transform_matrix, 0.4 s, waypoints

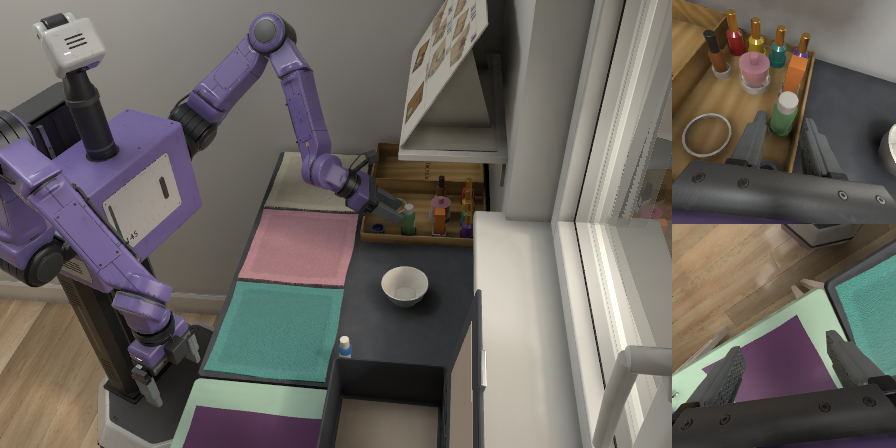R 427 -285 889, 0 0 -100, 0 100 0, 94. L 563 345 842, 70 37 -62, 47 -88 1, 40. Base. Camera 1075 -710 1829, -41 63 -66, 87 49 -7
right matrix: -1.000 0.000 0.000 0.427 0.000 1.000 0.000 -0.285 0.000 0.000 -1.000 0.889; gripper: 0.094
left matrix: 0.541 0.472 0.696 0.563 0.295 -0.882 0.369 0.345 0.788 0.006 -0.616 0.842; gripper: 0.040
base: 0.000 0.000 0.000

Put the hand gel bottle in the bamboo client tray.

right matrix: -1.000 0.000 0.000 0.427 0.000 1.000 0.000 -0.284 0.000 0.000 -1.000 0.889
left matrix: 0.606 0.338 0.720 0.561 0.218 -0.941 0.259 0.186 0.765 0.000 -0.644 0.851
base: 0.000 0.000 0.001
